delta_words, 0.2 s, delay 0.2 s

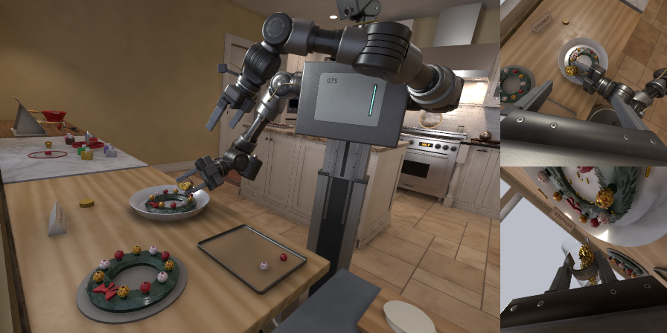R -190 282 767, -75 34 -57, 57 77 -29, 41. L -76 76 749, -48 85 23, 44 0 90, 110. Camera 389, 2 25 97, 100 -9 0

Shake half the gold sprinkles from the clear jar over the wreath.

R right 0 close 10
